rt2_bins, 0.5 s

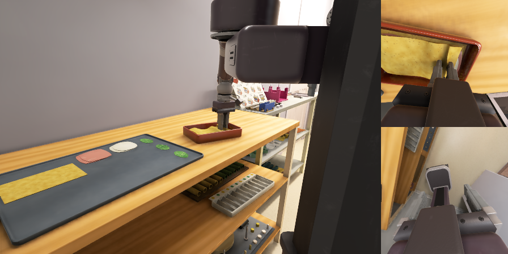R 321 -139 1098, 0 0 -100, 0 -100 0, 94. L 584 166 896, 0 0 -100, 50 -87 0, 16. Base. Camera -437 267 1195, 96 5 -29, 5 -100 2

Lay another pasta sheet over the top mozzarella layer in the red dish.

0 128 128 128 128 128 128 0 130 126 127 128 129 128 169 128 128 128
